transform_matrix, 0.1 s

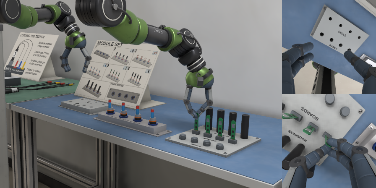R 519 -288 78, -6 2 -100, -65 75 5, 0, tips 0 -4 144, 12 6 146, -12 3 145. L 485 299 167, 1 1 -100, 43 -90 0, 60, tips 0 39 146, 12 -38 147, -12 -38 147. Base. Camera -533 -1002 388, 72 66 -20, 68 -73 2
right matrix: -0.754 -0.654 -0.057 0.519 -0.656 0.755 0.015 -0.288 0.033 0.049 -0.998 0.078; gripper: 0.000; thumb: 0.000 -0.004 0.144; index: 0.012 0.006 0.146; middle: -0.012 0.003 0.145
left matrix: 0.901 0.434 0.011 0.485 0.434 -0.901 0.010 0.299 0.014 -0.005 -1.000 0.167; gripper: 0.060; thumb: 0.000 0.039 0.146; index: 0.012 -0.038 0.147; middle: -0.012 -0.038 0.147
base: 0.000 0.000 0.000

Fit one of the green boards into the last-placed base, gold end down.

right matrix: -0.754 -0.654 -0.057 0.520 -0.656 0.755 0.016 -0.288 0.033 0.049 -0.998 0.078; thumb: 0.000 0.004 0.140; index: 0.012 -0.002 0.142; middle: -0.012 -0.004 0.142
left thumb: 0.000 0.039 0.145; middle: -0.012 -0.037 0.147
